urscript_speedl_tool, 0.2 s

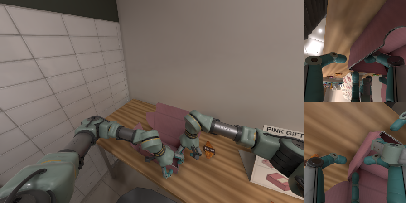R 184 537 331, 0 100 0, -86 0 50, 45, tips 0 -31 133, 26 15 132, -27 16 133. L 111 560 276, 51 86 1, -43 25 87, 47, tips 0 31 132, 26 -16 132, -28 -15 132. Base. Camera 1427, 0 53 85, 100 0 0

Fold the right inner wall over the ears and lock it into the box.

speedl(in_tool([0.001, -0.001, 0.050, 0.00, 0.00, 0.00]), a=5) # right
rq_move(173) # right
set_thumb([0.000, 0.000, 0.000]) # right
set_index([0.000, 0.000, 0.000]) # right
set_middle([0.000, 0.000, 0.000]) # right
speedl(in_tool([0.004, 0.001, 0.012, 0.00, 0.00, 0.00]), a=5) # left
rq_move(175) # left
set_thumb([0.000, 0.000, 0.000]) # left
set_index([0.000, 0.000, 0.000]) # left
set_middle([0.000, 0.000, 0.000]) # left
set_base([0.000, 0.000, 0.00])
